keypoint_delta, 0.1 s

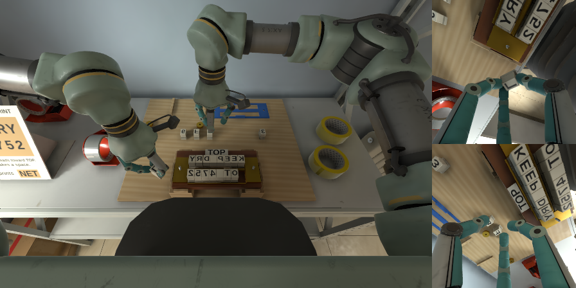R -12 385 349, -2 100 -5, -90 -4 -44, 30, tips 0 -38 147, 13 8 147, -14 8 147. L -165 396 213, 6 100 -3, 84 -7 -54, 19, tips 0 32 145, 8 -6 146, -9 -5 146. Base. Head 0 54. Camera 1424, 0 81 58, 100 0 0

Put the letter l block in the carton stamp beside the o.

R520499535503499492502502527t500500500i501500500m500500500 L539497494496501525513500490t500493497i497505498m503506497 B500500500
